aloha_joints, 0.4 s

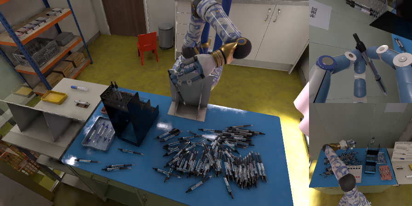R joints -26 19 13 84 -78 88 -71, 587 81 429, 59 -76 -28, -7 29 -95, 7, tips 0 -7 147, 15 10 147, -8 3 146. Torso joints 465. Base. Camera 1076 251 858, -60 -33 -73, -41 91 -7
[-0.446, 0.330, 0.232, 1.463, -1.369, 1.530, -1.233, 0.05, 0.000, -0.007, 0.147, 0.015, 0.010, 0.147, -0.008, 0.003, 0.146, 0.465, 0.000, 0.000, 0.000]

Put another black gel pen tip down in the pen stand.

[-0.323, 0.328, 0.114, 1.544, -1.617, 1.369, -1.656, 0.00, 0.000, -0.001, 0.144, 0.007, 0.004, 0.143, -0.001, 0.001, 0.142, 0.465, 0.000, 0.000, 0.000]
